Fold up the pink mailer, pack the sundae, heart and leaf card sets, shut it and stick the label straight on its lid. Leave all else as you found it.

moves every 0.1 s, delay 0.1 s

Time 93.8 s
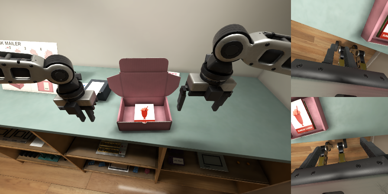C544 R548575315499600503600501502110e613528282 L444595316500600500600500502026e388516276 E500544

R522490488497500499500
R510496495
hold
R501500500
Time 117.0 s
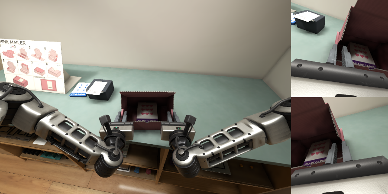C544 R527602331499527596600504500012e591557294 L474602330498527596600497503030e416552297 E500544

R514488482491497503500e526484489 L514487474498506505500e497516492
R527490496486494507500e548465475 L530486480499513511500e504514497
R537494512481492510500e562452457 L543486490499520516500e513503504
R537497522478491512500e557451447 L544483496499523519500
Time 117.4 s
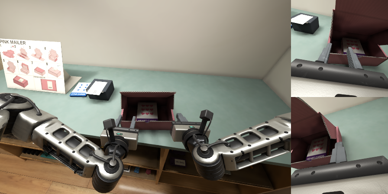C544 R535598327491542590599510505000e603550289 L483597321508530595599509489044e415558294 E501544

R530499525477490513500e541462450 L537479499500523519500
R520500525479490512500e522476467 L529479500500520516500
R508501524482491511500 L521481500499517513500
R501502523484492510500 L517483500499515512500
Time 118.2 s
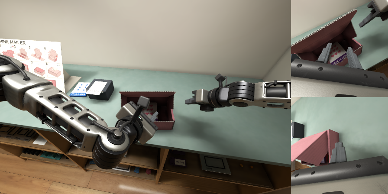C544 R546599347456574552589543513000e617523276 L504581321539543582570545444044e420535301 E500544

R500502511493497504500 L506492501500507505500
R500502512493498503500 L506492501500506505500
R500502512493497503500e496510508 L506492500500506505500
R499502510493496504500e499516505 L507492500500506505500
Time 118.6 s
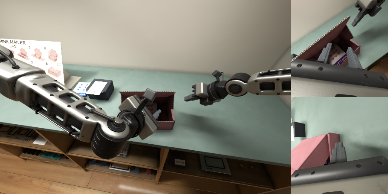C544 R546599351452576544587548512000e613519280 L507578321543546578561549438044e419530301 E500544

R499502511492496505500 L507491501500507506500
R498504517488495506500 L507487502499511509500
R496505523485493508500 L507481503499514512500e494461492
R494505526484492510500 L508478503499516513500e495457489
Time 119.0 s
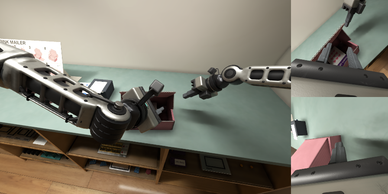C544 R545601359442577525581558509000e608531287 L510572322548553570543555429044e418517299 E500544

R484508524485493510500 L507476504500517514500e497452484
R472514521486494508500e452536531 L505473505499519516500e498449479
R461518514489496506500e450535525 L503474505499518514500e500454477
R456522507493498504500e456528517 L503480504499513510500e502467482
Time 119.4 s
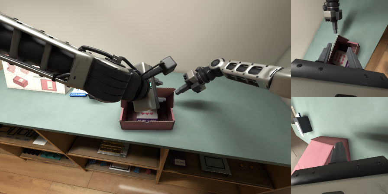C544 R534606367431572503572569503000e589545299 L513561324552565556510560421044e418497291 E500544

R456521503497499501500e464521511 L502488502500508506500e503481489
R461519500498499500500
R471514497499500501500
R484509492
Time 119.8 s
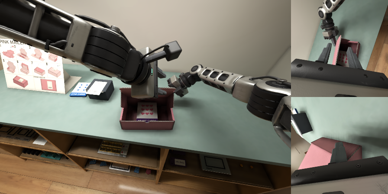C544 R518613367429571498571571501000e577551302 L513558325552567552501561420044e419492288 E500544

R494505491
R499502495
hold
hold
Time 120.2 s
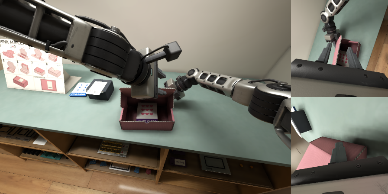C544 R515615365429570499570571501000e578553301 L513558325552567552502560420044e419492289 E500544

L500507506500501500500
L500514513500501500490
L501521518
L501523518500500500485
L500519514
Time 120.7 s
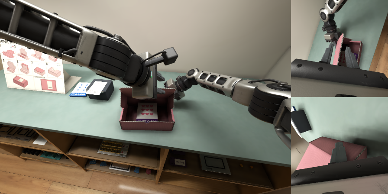C544 R515615365429570499570571501000e578553301 L513565330553567552501560420024e420499293 E500544

L500512509501500500476
L500506504
hold
hold
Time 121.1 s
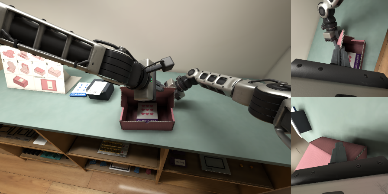C544 R516615365429570499570571501000e578553302 L513569333553567552501561421002e420501295 E500544

L499503501500500500500
L499505499505500501500
L499507497511500500500
L499508496517500500500
L499509497522500500500
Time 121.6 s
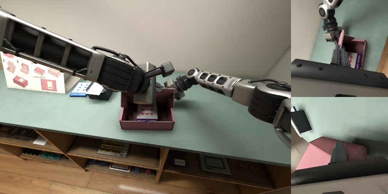C544 R515615365429570499570571501000e578553302 L513570332553561559500570428002e419508297 E500544

L499510498525500500500e509533512
L500510499527499500500e513534513
L500511500528499500500e516537512
L500511500529499500500e519538510
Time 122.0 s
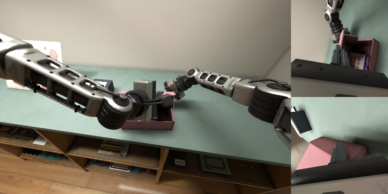C544 R516615365429570499570571501000e578553302 L513573330553535577500591459002e422523302 E500544

L500512501528499500500e517539508
L500511502527499499500e510544503
L500511503526499499500e503548498
L500511503525499500500e500549493
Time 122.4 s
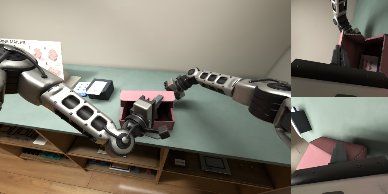C544 R516615365429570499570571501000e578553302 L513577329553500585500600500002e427541303 E500544

L500510503523499500500e497542491
L500509504520499500500e496537489
L500507504516499500500e498527491
L500505503510499500540e499517494
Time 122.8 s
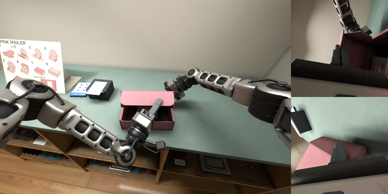C544 R516615365429570499570571501000e578553302 L513580329553474581500595530002e426554300 E500544

L500503500504500500540e497511495
L499502495498500500528e493508495
L499501482491499500500e489509493
L499499471484499501500
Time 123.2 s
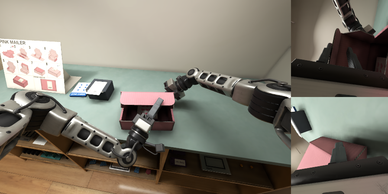C544 R515615365429570499570571501000e578553301 L513582329553467578500592538043e425560298 E500544

L499491473476500501500
L500483483471500500500
L500476495469500500500e490475506
L500473502469500501500
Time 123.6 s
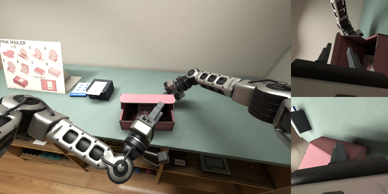C544 R515615365429570499570571501000e578553301 L513577318552500585500600500045e419556297 E500544

L500473507469500501500e488472504
L500476509470500501500e489474502
L500479513470500501500e490466503
L501480516470500500500
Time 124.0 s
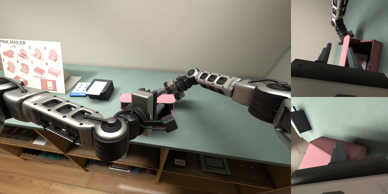C544 R515615365429570499570571501000e578553301 L513565322552537577500590457045e414543298 E500544

L501484514475500500500
L500489509482500500500
L500494505490500500500
hold
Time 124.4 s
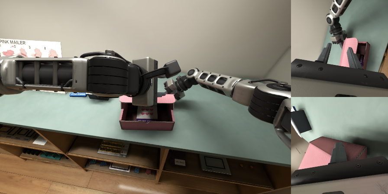C544 R515615365429570499570571501000e578553301 L513559327552558562500573432045e413535299 E500544

hold
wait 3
L499501500
hold
hold
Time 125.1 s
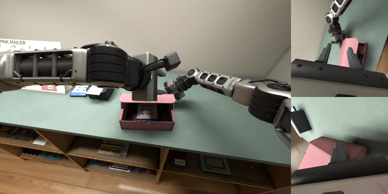C544 R515615365429570499570571501000e578553301 L513559327553560561501571429045e413534298 E500544

hold
L500511506
L500521511
L500523507
L500518499
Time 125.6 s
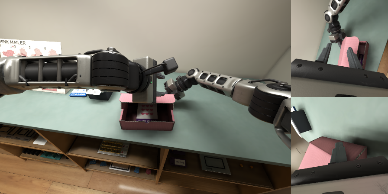C544 R515615365429570499570571501000e578553301 L513565330552560561501571429045e412538298 E500544

L500515494
L500515494
L500517495
L500521495
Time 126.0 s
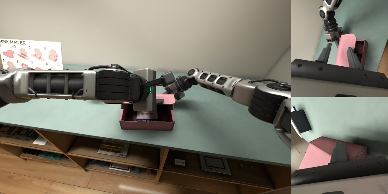C544 R515615365429570499570571501000e578553301 L513571328553560561501571430045e412543297 E500544

L500524499
L500527503
L500526506
L500524508
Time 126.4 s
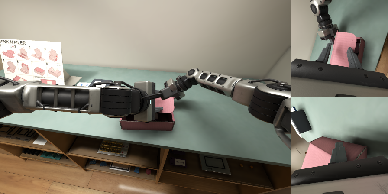C544 R516615365429570499570571501000e578553302 L513582328553560560501571429045e412550296 E500544

L500521509e500507498
L500519508
L500517507
L500517505
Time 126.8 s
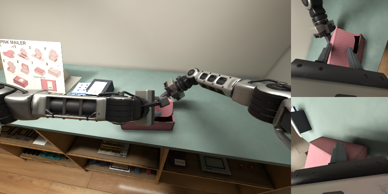C544 R515615365429570499570571501000e578553302 L513589330553560560501571429045e412553295 E500544

L499517503
L499518500
L499517501
L500513501499500500506
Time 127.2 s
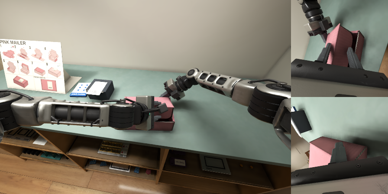C544 R515615365429570499570571501000e578553302 L513597330553560560500571429046e412558293 E500544

L500508499492500501500
L499503497485500501512
L499501495483500501500
L501502492484500500508
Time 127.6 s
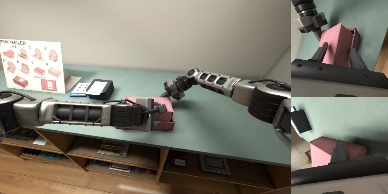C544 R515616365429570499570571501000e578553301 L513600329553566553500563422064e412556294 E500544

L501508490490500500500
L500514491
L500520491
L501518495
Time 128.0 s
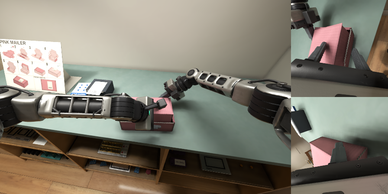C544 R515616365429570499570571501000e578553301 L513604326553573543500551414072e413556294 E500544

L501516497
R501499501 L500514497
R503498507500501500500 L499511498
R507495513500501499500 L500508499
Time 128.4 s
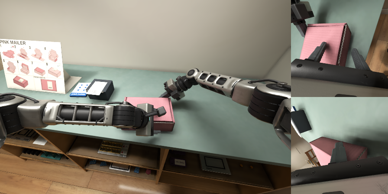C544 R516615365429570499570571501000e577553302 L513610325553573543500551414072e413559293 E500544

R515486511500501496500 L500500501
R522476507500500492500 L500491501e500491504
R529469502500500489500 L500481494
R529467498500499489500 L497475489500500500460
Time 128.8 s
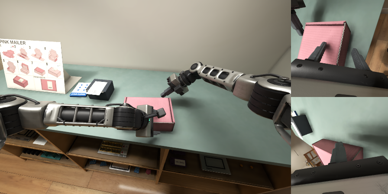C544 R523608369435576500576565501000e580545303 L513609324553573543500550414072e413557294 E500544

R520476494503492490500e512475500 L482476498505498501460
R510489491505483491500e500484502 L465481512510497502473
R504495491507477492500e494489503 L452482522514496503500
R504496491508476492500e495492503 L445480526516496503500
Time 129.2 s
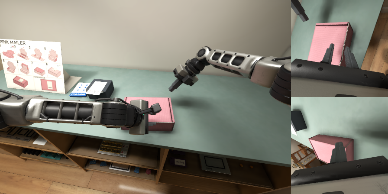C544 R531599367447585495583553517000e583537303 L503599325550570551502559419030e402552289 E500544

R504496490508476491500e496492503 L443479526516496503500
R504496490508475491500e497492502 L442481526516496503500
R504495491508475492500e498489501 L441488527517496503500
R505495491508476492500 L440495527518495504500
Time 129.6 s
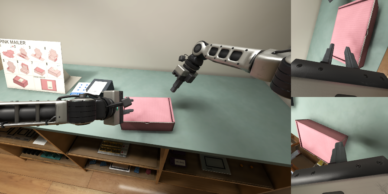C544 R532597363459591490577540549000e582534303 L481591335544559568502574433030e389547277 E500544

R505494491508476491500 L441505526518495504500
R505494492508476491500 L443512526518495503500e484505467
R505495492508476492500 L444518524517495503500
R505496493507476492500 L446520523516496503500
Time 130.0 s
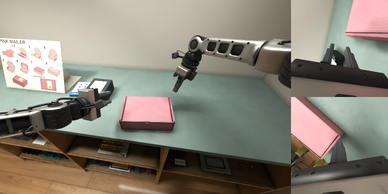C544 R534595360475596489558524578000e582529303 L455592346535542584502589455030e379547261 E500544

R505496493507477492500 L449521521515496503500
R504494493508477492500 L452519520514496503500
R504494493508477492500 L464515514511497503500
R505494494507477492500 L477510509508498502500
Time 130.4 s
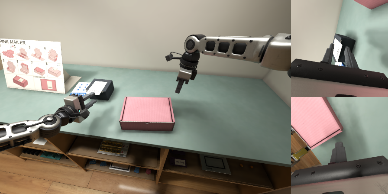C544 R536593356489599495529508595000e584525302 L433601354528524593499597475030e378555253 E500544

R504496495506481493500 L488504505
R502497496504487495500e503491497 L495501502502500500500
R501499498502494498500
hold
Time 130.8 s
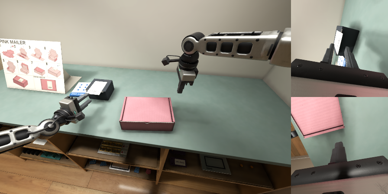C544 R538591354500600503500497600000e586521301 L426604357527517595498598483030e379558252 E500544

R500500500500500500500
hold
hold
hold
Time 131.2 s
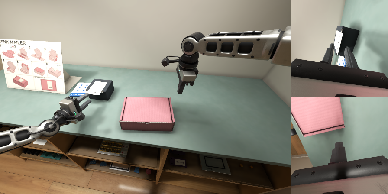C544 R538591354500600503500497600000e586521301 L426604357527517595498599483030e379558252 E500544

hold
L501499501
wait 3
L501501510
L502503520
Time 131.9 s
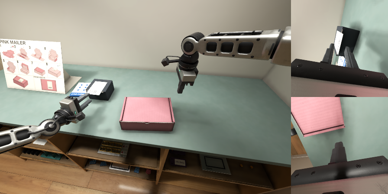C544 R538591354500600503500497600000e586521301 L426604359527517595498598483030e379559253 E500544

L503504523e510508517
L503505521500500500492
L502503515
L501502509500499500475
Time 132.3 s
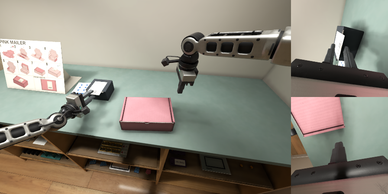C544 R538591354500600503500497600000e586521301 L428606367527517595498599483022e383562259 E500544

L500500504
hold
R500501501 L500502502499500500500
hold
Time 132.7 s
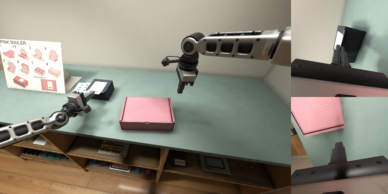C544 R538591354500600503500497600000e586521301 L428605368527516595498599484000e383562260 E500544

L500501501
L500499500
L500494498
L500489496
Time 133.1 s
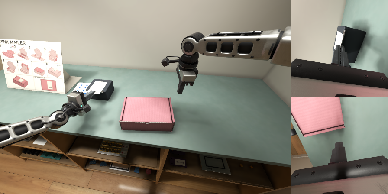C544 R538591354500600503500497600000e586521301 L428605368526517595498598483000e383562259 E500544

L499483494
L498478495
L499472497
L503471496
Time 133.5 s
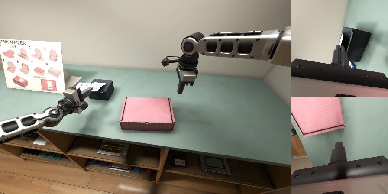C544 R538591354500600503500497600000e586521301 L427595366526517595498598483000e380556257 E500544

L517478491
L533487485500499500500
L545490481500498500500
L551490479500497500500e510505518
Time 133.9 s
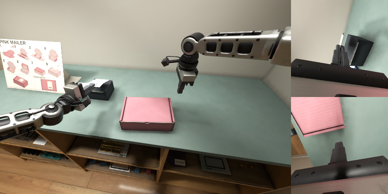C544 R538591354500600503500497600000e586521301 L437589362525517595498598483000e379553258 E500544

L553491479e514509522
L553492479500498500500e518515523
L552496478500497500500e524520525
L553499477e530524526
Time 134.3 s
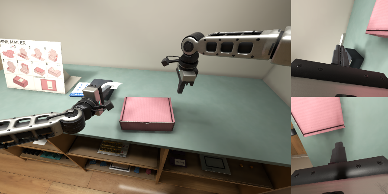C544 R538591354500600503500497600000e586521301 L460585353522517596499598482000e384557266 E500544

L553503478501498500500e536528526
L552507479501497500500e542530524
L552510479500497500500
L551512478500498500500
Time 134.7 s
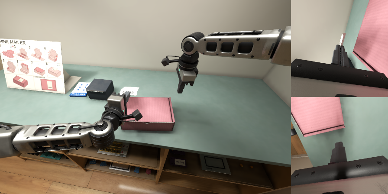C544 R538591354500600503500497600000e586521301 L485587343518517597499599483000e405572280 E500544

L548512480500498500500
L543511482500498500500e546521507
L532508487
L519505492500499500500
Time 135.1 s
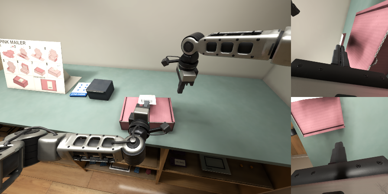C544 R538591354500600503500497600000e586521301 L503592336515517597499599483000e423581283 E500544

L508503496
L503500498
hold
L500500500
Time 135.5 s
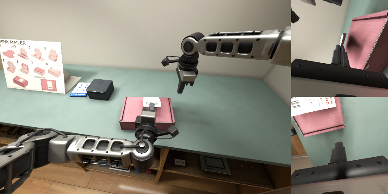C544 R538591354500600503500497600000e586521301 L506592335514517597499599483000e426582283 E500544

hold
hold
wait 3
R494500500 L499505500
R486501500 L500510500
